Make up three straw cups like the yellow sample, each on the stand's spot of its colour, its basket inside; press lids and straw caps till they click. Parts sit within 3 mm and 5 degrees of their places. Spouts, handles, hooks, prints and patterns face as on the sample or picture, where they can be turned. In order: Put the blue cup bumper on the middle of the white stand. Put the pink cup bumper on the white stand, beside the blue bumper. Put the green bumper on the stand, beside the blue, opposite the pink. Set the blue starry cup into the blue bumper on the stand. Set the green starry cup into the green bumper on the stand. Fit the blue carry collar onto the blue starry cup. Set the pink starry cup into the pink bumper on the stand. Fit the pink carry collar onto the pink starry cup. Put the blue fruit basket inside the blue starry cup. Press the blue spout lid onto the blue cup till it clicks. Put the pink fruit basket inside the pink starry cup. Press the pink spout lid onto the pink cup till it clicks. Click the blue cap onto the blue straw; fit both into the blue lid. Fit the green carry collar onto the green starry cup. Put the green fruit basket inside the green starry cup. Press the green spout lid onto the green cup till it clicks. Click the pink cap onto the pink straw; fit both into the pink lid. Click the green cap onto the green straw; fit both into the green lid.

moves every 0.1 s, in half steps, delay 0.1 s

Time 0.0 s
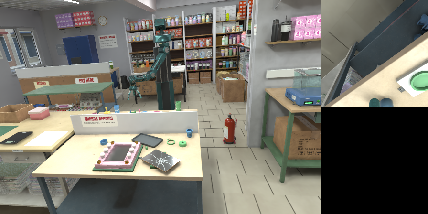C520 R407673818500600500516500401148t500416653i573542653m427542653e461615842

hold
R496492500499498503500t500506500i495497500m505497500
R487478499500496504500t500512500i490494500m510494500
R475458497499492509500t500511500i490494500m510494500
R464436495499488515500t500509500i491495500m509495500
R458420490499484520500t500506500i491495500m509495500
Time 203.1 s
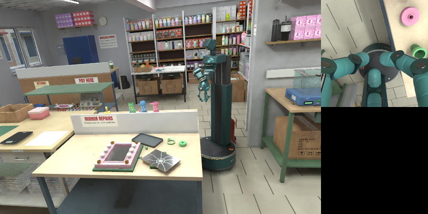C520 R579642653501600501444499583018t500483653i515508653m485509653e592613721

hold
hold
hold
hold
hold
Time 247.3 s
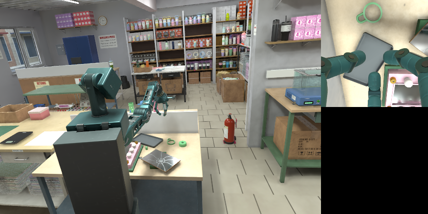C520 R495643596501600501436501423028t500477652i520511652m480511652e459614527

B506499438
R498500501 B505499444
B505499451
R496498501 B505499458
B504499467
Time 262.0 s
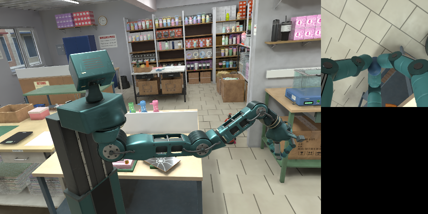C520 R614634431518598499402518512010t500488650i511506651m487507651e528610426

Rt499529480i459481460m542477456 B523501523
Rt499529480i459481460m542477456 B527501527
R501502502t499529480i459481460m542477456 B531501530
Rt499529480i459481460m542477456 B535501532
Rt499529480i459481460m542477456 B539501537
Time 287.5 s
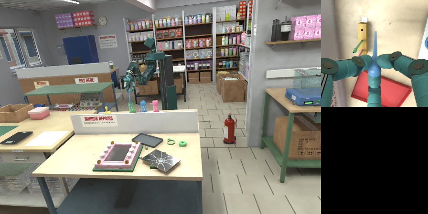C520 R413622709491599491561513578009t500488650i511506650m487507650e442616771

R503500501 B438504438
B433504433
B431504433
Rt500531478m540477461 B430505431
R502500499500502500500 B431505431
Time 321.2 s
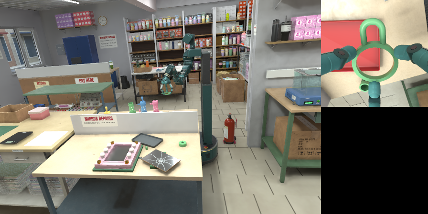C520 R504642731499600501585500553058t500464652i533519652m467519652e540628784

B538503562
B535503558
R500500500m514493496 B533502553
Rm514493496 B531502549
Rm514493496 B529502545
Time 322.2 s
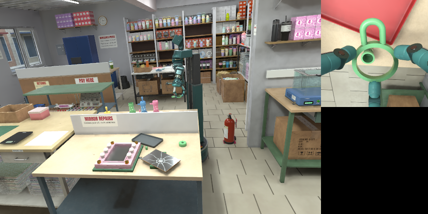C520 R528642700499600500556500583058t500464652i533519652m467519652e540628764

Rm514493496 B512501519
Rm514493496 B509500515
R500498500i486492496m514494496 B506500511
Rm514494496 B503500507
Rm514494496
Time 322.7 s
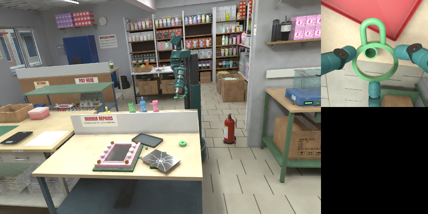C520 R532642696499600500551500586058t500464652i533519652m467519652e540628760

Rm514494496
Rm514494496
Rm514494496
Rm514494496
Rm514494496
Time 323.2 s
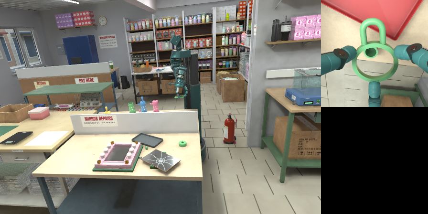C520 R533642696499600500550500586058t500464652i533519652m467519652e540628760

Rm514494496
Rm514494496
Rm514494496
Rm514494496
R498500501500502500500m514494496
R494506500502510493500m514494496
R487512501503522486500m514494496
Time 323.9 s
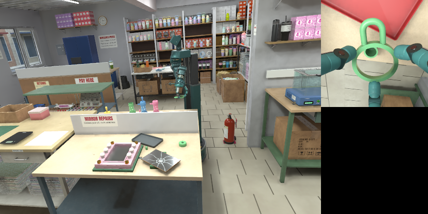C520 R533642696500600500551500586058t500464652i533519652m467519652e540628760

R474520499507538478500m514494496
R465526498508552471500m514494496
R457528499509562469500m514494496
R452526499509566469500m514494496
R448524499508570471500m514494496
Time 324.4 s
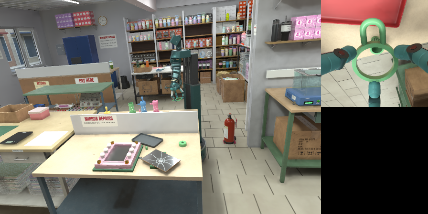C520 R526648696523597502580480557058t500464652i533519652m467519652e532626759

R446524499509570473500m514494496
R441522497508570476500m514494496
R434522495507572478500m514494496
R425522494505574481500m514494496
R418522493502574484500m514494496
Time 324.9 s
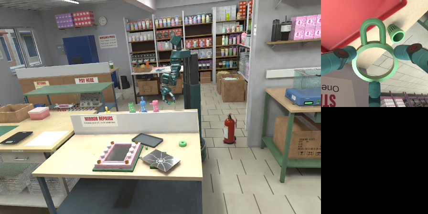C520 R510655694542590487590457497058t500464652i533519652m467519652e518622760

R412522495501574487500m514494496
R409524498504576488500m514494496
R408524505504576488500m514494496
R406524511505576490500m514494496
R404524518505576492500m514494496
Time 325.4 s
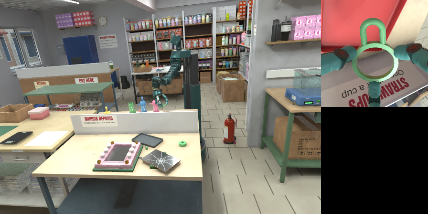C520 R487661693535585461562448441058t500464652i533519652m467519652e505618763

R403522522505574492500m514494496
R403522531506574493500m514494496
R404520535504576494500m514494496
R408518540504576494500m514494496
R413516542505576492500m514494496
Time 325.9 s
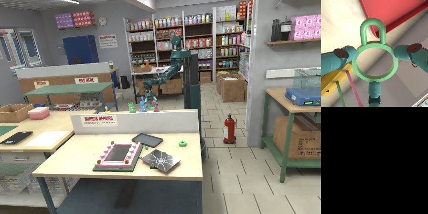C520 R461666700510586450507449414058t500464652i533519652m467519652e493616769

R417510545505576492500m514494496
R421506545503576492500m514494496
R427500545503576490500m514494496
R435492542500576489500m514494496
R442482539500576489500m514494496
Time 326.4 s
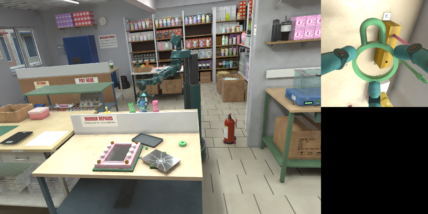C520 R440668712483588455446454429058t500464652i533519652m467519652e483613775

R450478536499574487500m514495496
R455470534497574486500m514495496
R462466534496574484500m514495496
R469464531498574484500m514495496
R471458530497574482500m514495496
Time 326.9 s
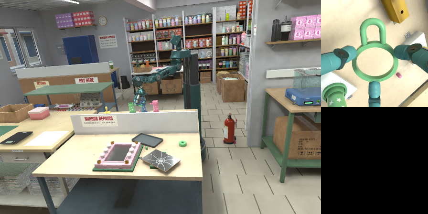C520 R427661722469590471409463481058t500464652i533519652m467519652e477611780

R472460528495574482500m514495496
R471462524492574486500m514495496
R469466520491574486500m514495496
R470470522491576486500m514495496
R471476526492574484500m514495496
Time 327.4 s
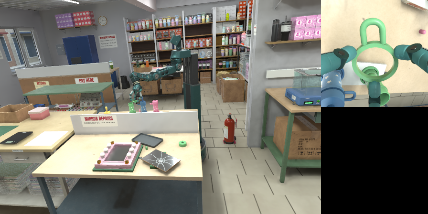C520 R419652728468594487414477545058t500464652i533519652m467519652e472609785

R471484530494574483500m514495496
R472490534494574483500m514495496
R475496540494574483500m514495496
R475506546494574483500m514495496
R476512548496574484500m514495497
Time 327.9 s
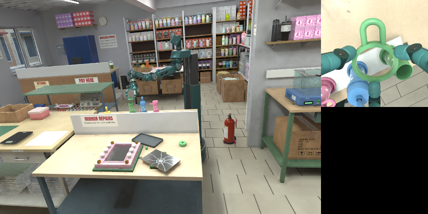C520 R413649738479598500459491591058t500464652i533519652m467519652e469611790

R474520551496574484500m514495497
R474524555497576486500m514495496
R472532560496576489500m515495496
R472534560495574491500m515495496
R474536559493572492500m515495496
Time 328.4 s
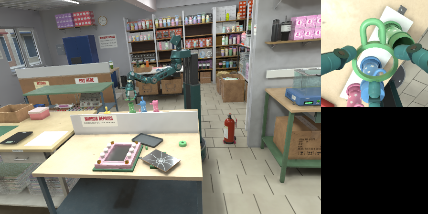C520 R406655752493600505525497597058t500464652i533519652m467519652e466621797

R475536557493566494500m515495496
R480538544495550498500m515495496
R487534528497534499500m515495496
R496522512500516500500m515495496
Rm515495496
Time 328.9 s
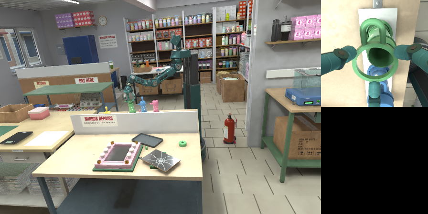C520 R401664763499600502566499575058t500464652i533519652m467519652e467631804

R500500500m515495496
R500500500500500500500m515495496
R501498502m515495496
R502492506m515495496
R506490510500502500500m515495496
R506498510m515495496
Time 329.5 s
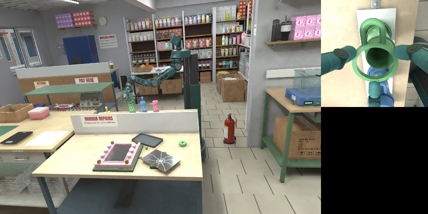C520 R401664764499600502566499575058t500464652i533519652m467519652e467632804

R505508509m515495496
R502508506m515495496
Rm515495496
Rm515495496
Rm515495496
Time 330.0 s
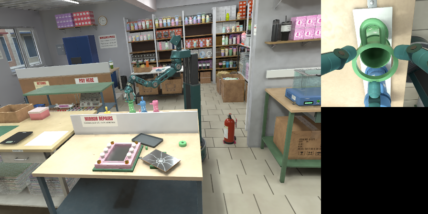C520 R402664766499600502567499574058t500464652i533519652m467519652e468634805

R500500500m515495496
R500508500499500498500m515495496
R501516502m515495496
R501520502m515495496
R500518500m515495496
R500518500m515495496
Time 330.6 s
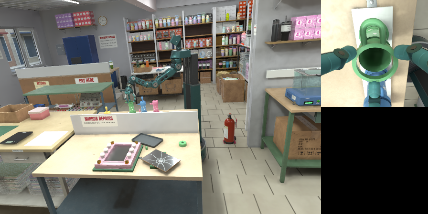C520 R402667766500600502567499574058t500464652i533519652m467519652e468635805

R502518499m515495496
R500518500m515495496
R500520500m515495496
R500522500m515495496
R502520499m515495496
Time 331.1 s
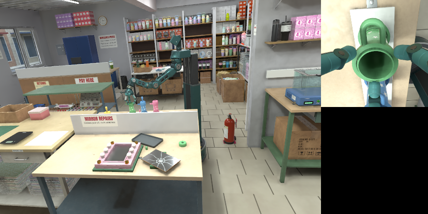C520 R402673766500600502567499574058t500464652i533519652m467519652e469637806

R502512499m515495496
Rm515495496
Rm515495496
Rm515495496
Rt500508498i489494497m511496498
R499502498t500503499i496498499m504499499
R499500498t500499500i501500500m499500500
Rt500499500i501501500
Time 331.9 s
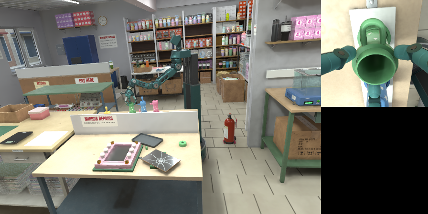C520 R402674766499600502567499574059t500463652i533519652m466520652e470638806

Rt500498500i501501500m499501500
Rt500498500i502501500m498501500
Rt500493500i505503500m495503500
Rt500492500i506503500m494503500
Rm496502500
Ri502501500
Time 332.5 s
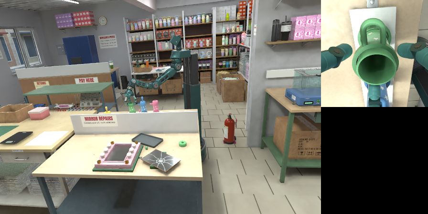C520 R402674766500600502567499574072t500456652i539522652m461522652e470638806

R500496500
R502480499
R507458497t500503500i498499500m502499500
R523432487500496500500t500505500i496498500m504498500
R539412479500494500500
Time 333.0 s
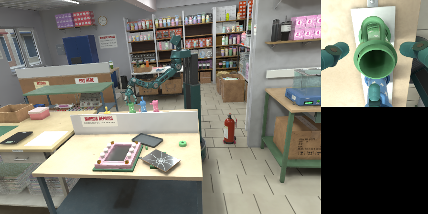C520 R403670765499600502567499574076t500454652i540523652m460523652e469637806

R556402468500490500500t500505500i496497500m504498500
R569406461502488499500t500501500i498499500m502499500
R580424457501484497500t500505499i493496498m507496499
R586446452499482498500t500501500i499499500m501500500
R597472446499480498500t500505499i494497499m505497499
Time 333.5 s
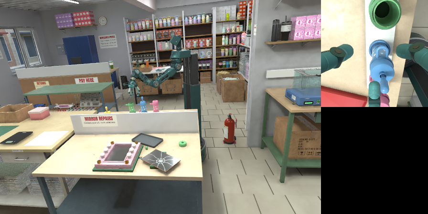C520 R418647757499600502559499580064t500460652i535520652m465520652e471632798

R606492442501478497500t500499501i501501501m499501501
R610508441501478497500
R610514441500476500500
R609524443500476500500
R608532446499476498500
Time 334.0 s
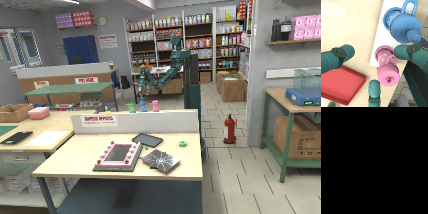C520 R445645742499600501542500591061t500461653i533519652m466519653e483638787

R608536446499474498500
R608538446499474498500
R608536446499474498500
R608536448499474498500
R609536450500474500500
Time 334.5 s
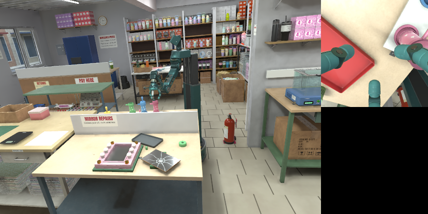C520 R473654728499600501520500598061t500461653i534519652m466520653e500647781

R607536450500474500500
R607536450499474498500
R609536450499474498500
R610538451499474498500
R610536451499474498500
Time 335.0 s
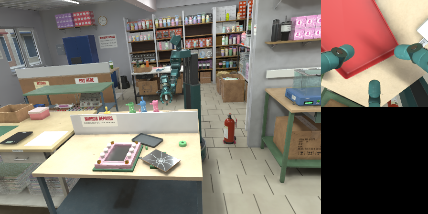C520 R502664714499600501497499600061t500461653i534519652m466520653e517652777

R611536453499476498500
R612536453497476499500
R611536453498476501500
R608534452500478500500
R605536455499480498500
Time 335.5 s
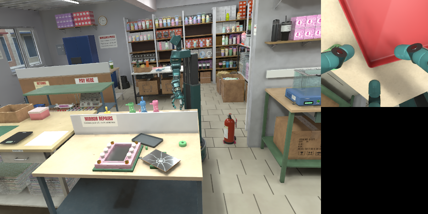C520 R531674702499600501474499597061t500461653i534519652m466520653e532652774

R596538459497482499500
R570536471497486499500
R542530482497492499500
R518518491499496498500
hold
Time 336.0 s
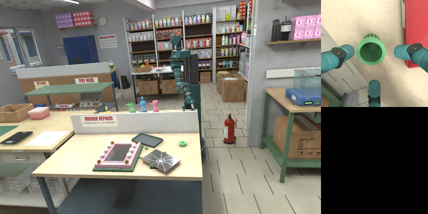C520 R553683693499600501461499592061t500461653i534519652m466520653e542648771

hold
hold
R499514503
R498526501498500501500
R498532501
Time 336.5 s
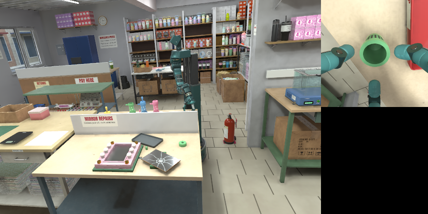C520 R553685693500600500460500592061t500461653i534519652m466520653e542648771

R500530500t500503500i498499500m503498500
R501526502t500505500i496497500m505497500
R500518500t500505500
R500508500t500505500i496498500m505497500
Rt500505500i496498500m505497500
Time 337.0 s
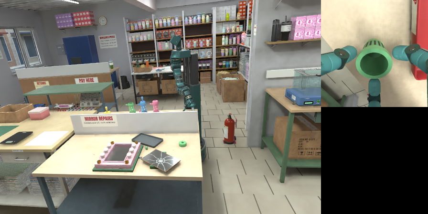C520 R553692693500600500460500592053t500465653i531518652m470517653e542650773

Rt500505500i496498500
Rt500503500i496498500m502499500
R500500500t500503499i497498499m504498499
Rt500507497i491495497m510494496
R500496500t500511496i486492495m515491494
R496480501t500512496i486492494
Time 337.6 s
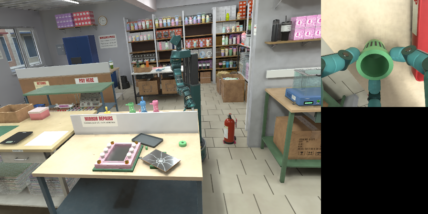C520 R553692693500600500460500592045t500469653i527516653m474515653e542650773

R488458502500502500500t500511496
R464436505500504500500
R437426509500506500500
R410434515500506500500m514492494
R390446521500508500500
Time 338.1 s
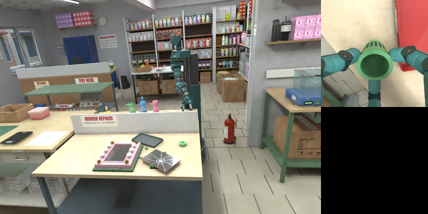C520 R546680694500600499462500593044t500470652i527515652m474515652e538648771

R380458527500510500500
R378466529502510499500
R377472532502510499500
R378470534501512502500
R379470538501512502500
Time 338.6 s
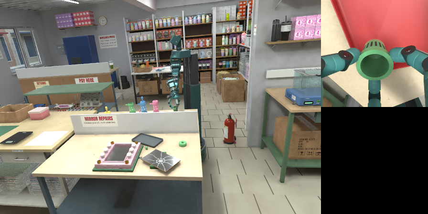C520 R516670700500600499470501595044t500470652i527515652m474515652e522647772

R381470541500512500500
R382472545500512500500
R383472547500512500500
R384470549501512502500
R387470552503512501500
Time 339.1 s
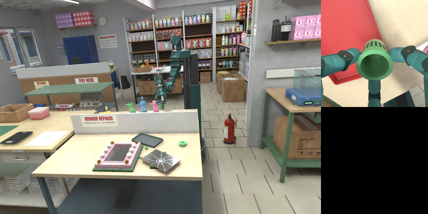C520 R484662711500600499481501598044t500470652i527515652m474515652e505645776

R386470554501512502500
R387470558500512500500
R388470560500512500500
R393472562500510500500
R393472567501510502500
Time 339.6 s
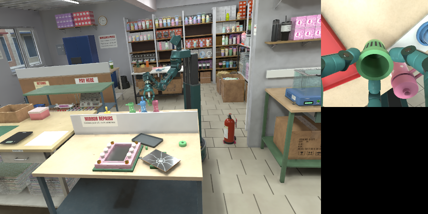C520 R455654726500600499492501600044t500470652i527515652m474515652e487638783

R395470568501510502500
R397472572501510502500
R398480575500510500500
R400492579500510500500
R400504581500510500500
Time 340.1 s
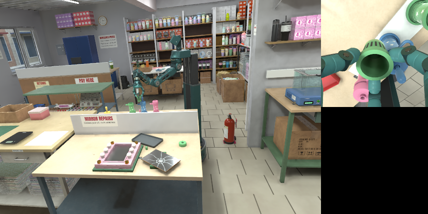C520 R427647744499600500501500600044t500470652i527515652m474515652e472628794

R406514579501508502500
R417522575501506502500
R439526558499504503500
R460524537499504503500
R483516517
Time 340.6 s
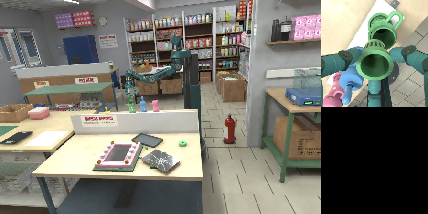C520 R405651764499600500507500600044t500470652i527515652m474515652e462621806

hold
hold
hold
hold
hold
